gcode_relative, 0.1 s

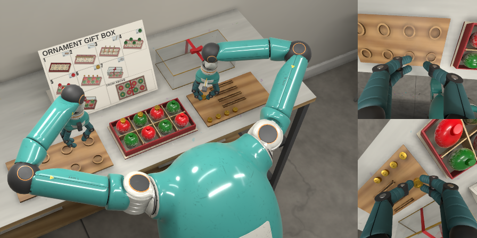R 445 -222 94, 1 2 -100, 59 80 2, 11, tips 0 -16 145, 12 13 146, -12 13 147. L 430 300 132, 1 4 -100, 0 -100 -4, 23, tips 0 21 145, 12 -19 146, -12 -19 147. Base. Camera -585 524 1543, 53 -33 -79, -47 -88 5

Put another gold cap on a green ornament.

T1 G91 G1 X5.7 Y13.0 Z2.6 A-0.1 B-0.2 C4.1 S0.0
